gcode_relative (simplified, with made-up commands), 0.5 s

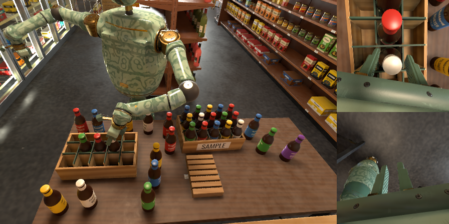R 264 -665 261, -1 1 -100, -35 -94 0, 20. L 469 137 180, 11 -39 -91, -96 -26 0, 52. Base. Camera 906 602 898, -70 -27 -66, -42 91 6

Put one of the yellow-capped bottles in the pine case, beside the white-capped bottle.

T2 G91 G1 X-5.6 Y22.3 Z55.9 A1.9 B0.5 C0.0 S51.8
